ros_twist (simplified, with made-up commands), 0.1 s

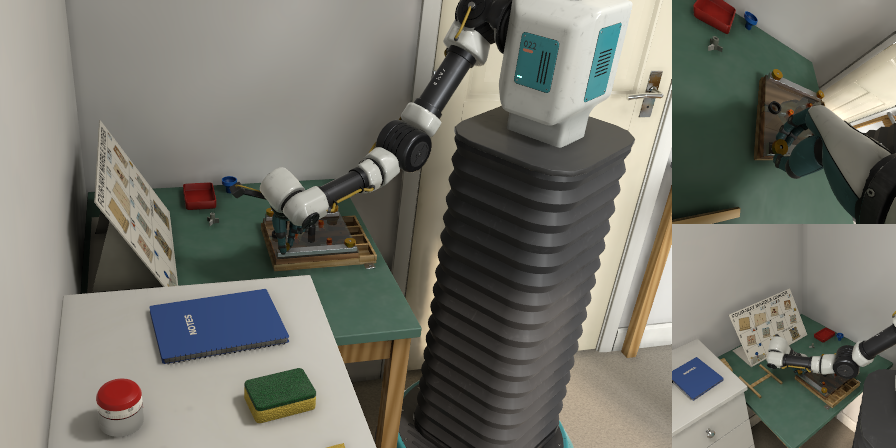R 432 -350 63, 0 0 -100, -83 -55 -1, 18, tips 13 30 124, 24 64 125, 5 62 124, -10 43 56, -22 42 51. Base. Camera 1473 763 978, -64 -59 -49, -70 71 6

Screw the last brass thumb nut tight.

twist: {linear: {x: 0.000, y: 0.000, z: 0.000}, angular: {x: 0.00, y: 0.00, z: 0.00}}
gripper: {position: 0.003}
thumb: {thumb_x: 0.000, thumb_y: 0.000, thumb_z: 0.000}
index: {index_x: 0.000, index_y: 0.000, index_z: 0.000}
middle: {middle_x: 0.000, middle_y: 0.000, middle_z: 0.000}
ring: {ring_x: 0.000, ring_y: 0.000, ring_z: 0.000}
little: {little_x: 0.000, little_y: 0.000, little_z: 0.000}
cmd_vel: {linear: {x: 0.000, y: 0.000}, angular: {z: 0.00}}
